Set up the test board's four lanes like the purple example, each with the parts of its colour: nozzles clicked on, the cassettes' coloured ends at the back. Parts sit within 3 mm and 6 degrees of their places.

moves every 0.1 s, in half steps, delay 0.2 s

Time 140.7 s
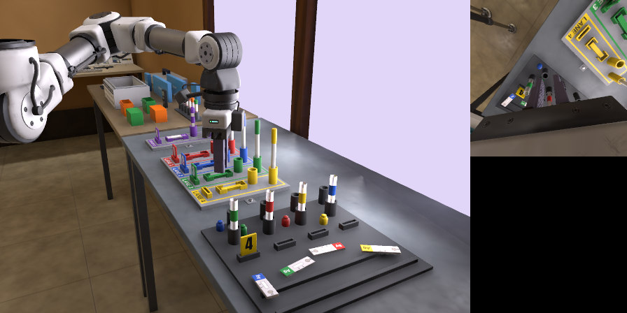C521 R496578424499600501512500599020e425515485

R539528399499440497500
R535542411500448500500
R527554437500464500500e570520463
R517558462500480500500
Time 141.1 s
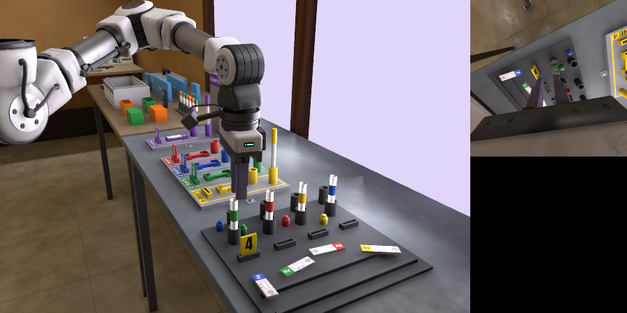C521 R504582402499600500469499595020e448509475

R507544483498490499500
R502526494
R500514500
R500508500
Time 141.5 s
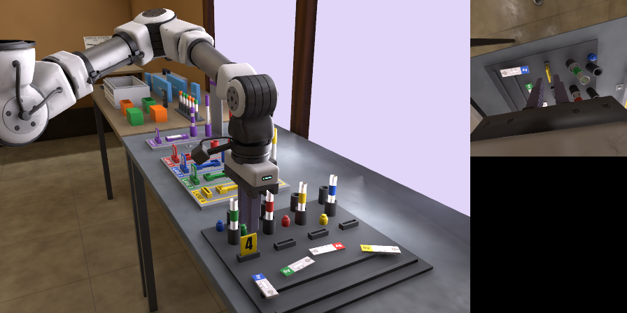C521 R508593395499600500456500590020e459513469

hold
hold
hold
hold
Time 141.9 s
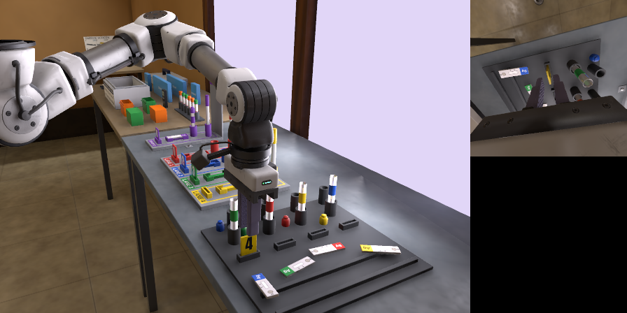C521 R508594395499600500456500590020e460514469

R500506500
R500516500
R498526499
R500532500
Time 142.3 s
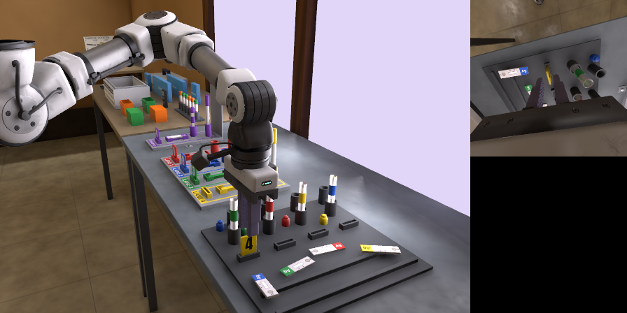C521 R508595395499600500456500590020e460515469

R500528500
R500518500
hold
R500502500
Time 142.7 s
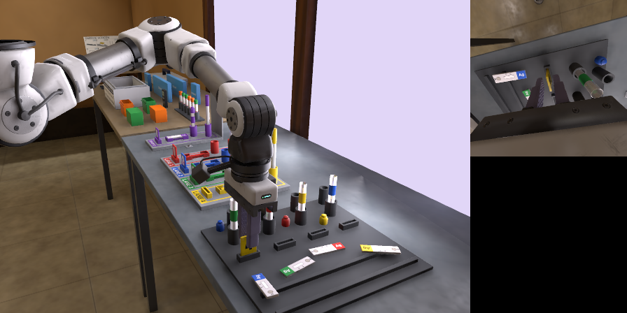C521 R508601395499600500456500590020e461517469

hold
R500500500500500500480
R500500500
hold
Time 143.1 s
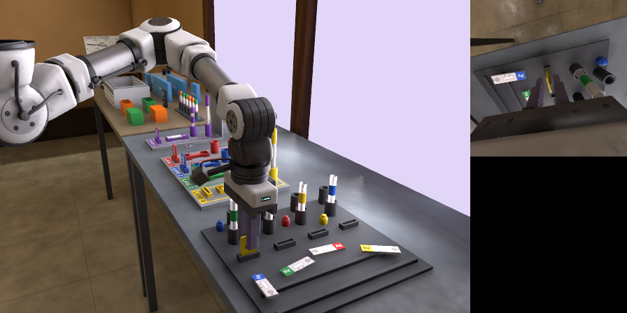C521 R508601395499600500456500590020e461518469

hold
hold
hold
hold
hold
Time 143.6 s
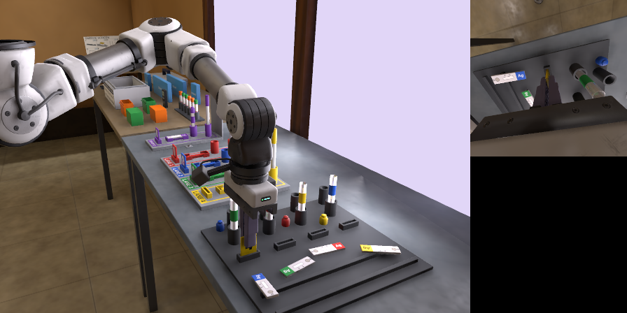C521 R508601395499600500456500590003e461518469

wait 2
R500488500
R500472500
R499446502500504500500
R498426506500510500500
R493410517500526500500
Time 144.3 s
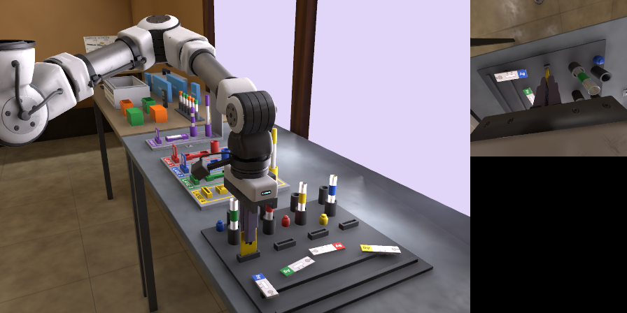C521 R508597395499600500456500590003e461516469

R490406531500542500500
R481416553500554500500
R472434571500560500500
R466462588499562502500
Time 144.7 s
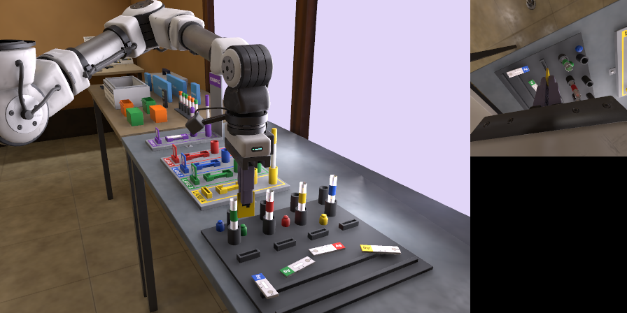C521 R506579399500600500477500597003e454509471

R465486596499562502500
R463506599500562500500
R463518601502562501500
R461524599502562501500
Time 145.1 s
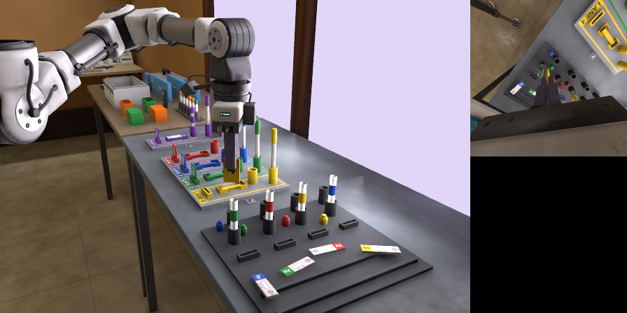C521 R499572418499600500521501598003e437511480

R463524599500562500500
R463524599500562500500
R464528598500562500500
R467542586500558500500
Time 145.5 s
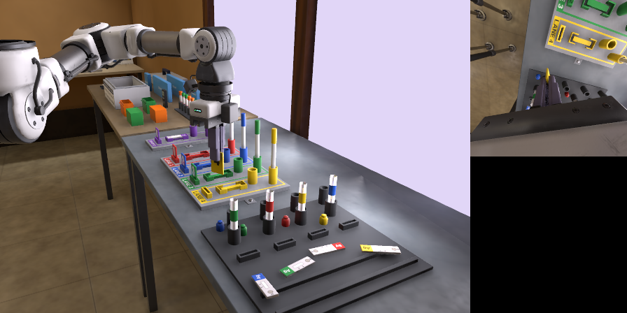C521 R491576439500600500561500579003e418521488

R472556571500552500500
R482564547502536501500e464550503
R492560525503520499500e482542502
R499544508501510498500e491526501
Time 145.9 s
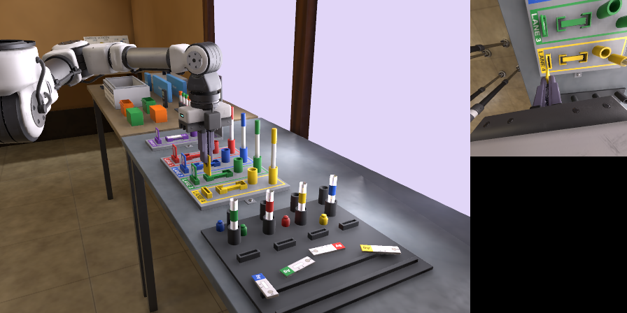C521 R485586456500600500587500549003e402530490

R499524502500504500500
R498512499
hold
hold
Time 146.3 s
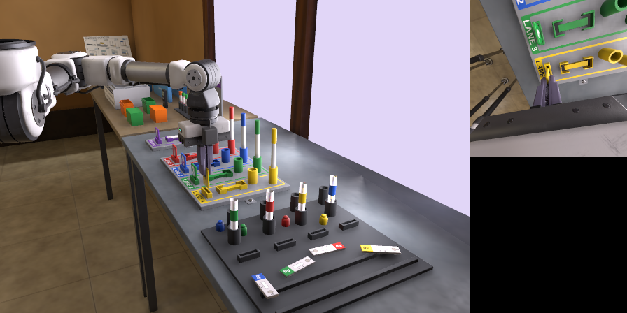C521 R484594458500600501590500544003e399537490

R502500501
hold
hold
hold
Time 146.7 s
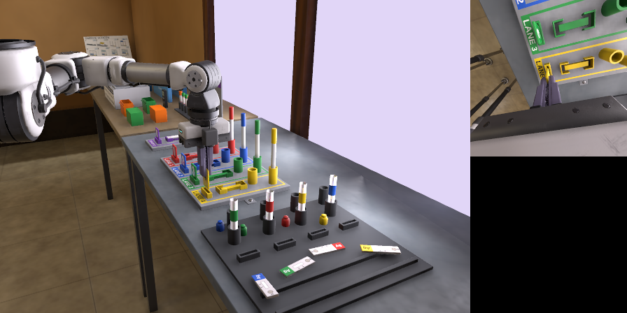C521 R484595458500600501590500544003e399537490

R500504500
R500510500503500499500
R500520500
R500526500
R500522500
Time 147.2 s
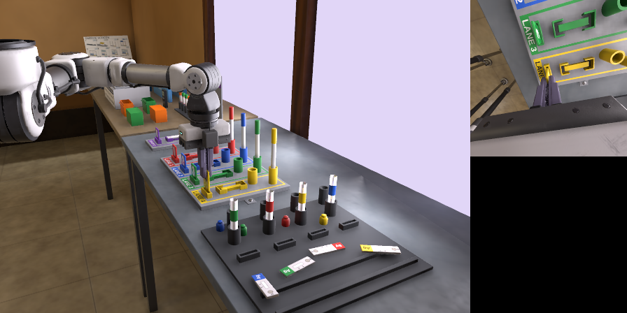C521 R484596458500600502590499544003e399537490

R500516500
hold
hold
hold
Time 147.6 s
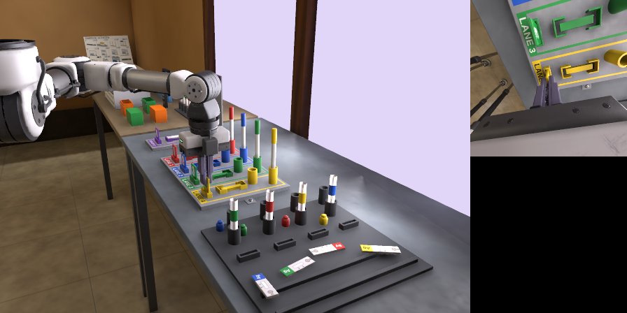C521 R484600458500600502590499544003e399539490

R500500500500500500512
hold
hold
hold
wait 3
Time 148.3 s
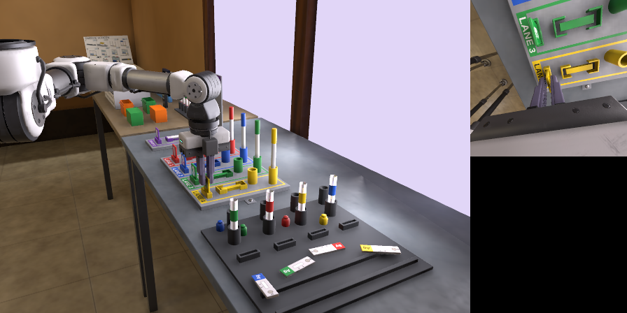C521 R484600458500600502590499544015e399539490

hold
hold
hold
R500488500
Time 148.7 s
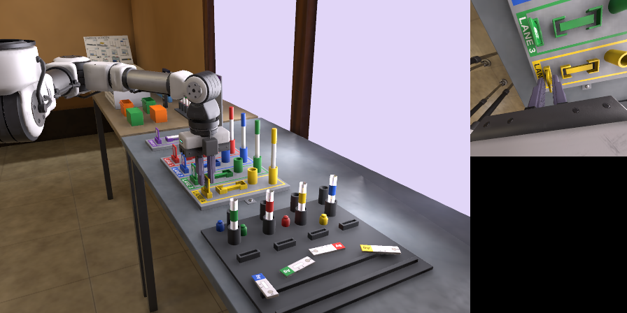C521 R484600458500600502590499544015e399539490

R501472498500500500517
R502450494
R503434486
R514430458498500499500
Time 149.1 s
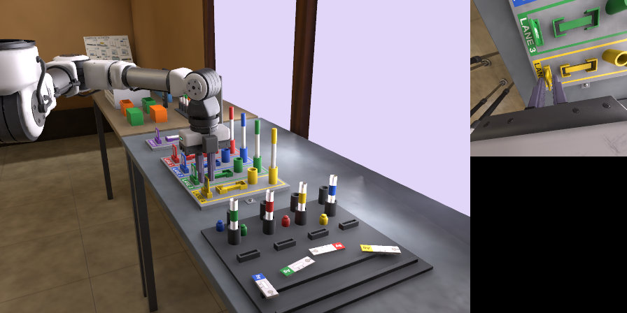C521 R484598458500600502590499544015e399538490

R527438427496502499500
R537456401494504498500
R540472387493506497500
R543484379493506497500
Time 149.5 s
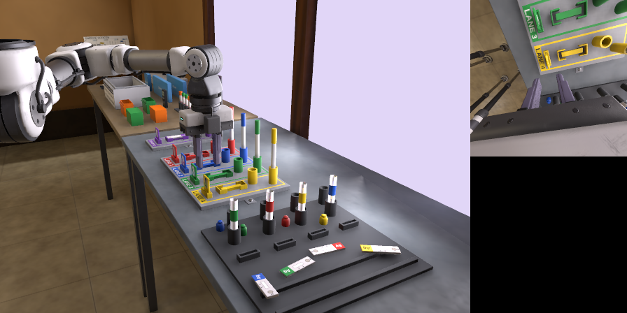C521 R487584449501600501590499544032e406531490

R544492377493506497500
R544498377493506495500e608504476
R544502377491504494500
R544508377491504496500
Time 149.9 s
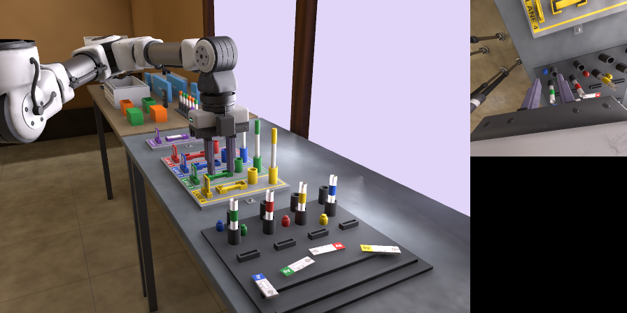C521 R496580425503600496592499540032e426528487

R544514377491506496500
R542526381493506495500
R540536387493506495500
R536550402493504497500
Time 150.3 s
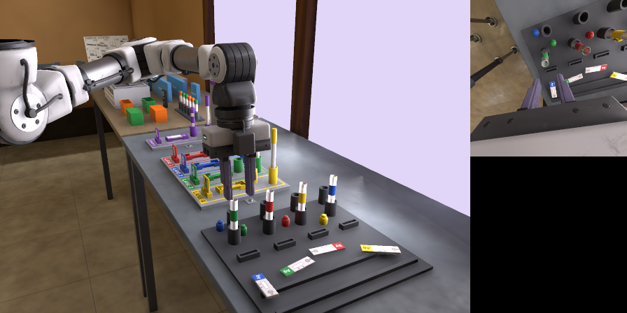C521 R505581399505599490593499536032e450529479

R529560421493504497500
R518564449
R509560471
R504544489
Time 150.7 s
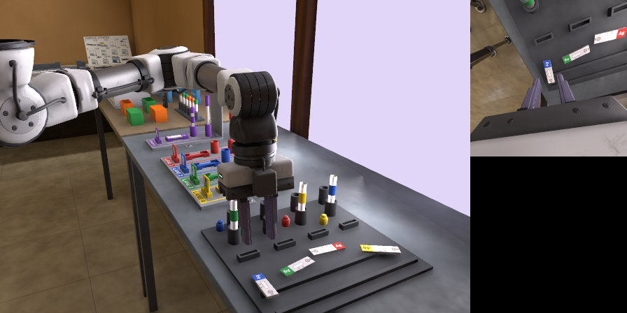C521 R512591378507599486594498533032e467533467

R503528499
R502514501
R499506502
hold
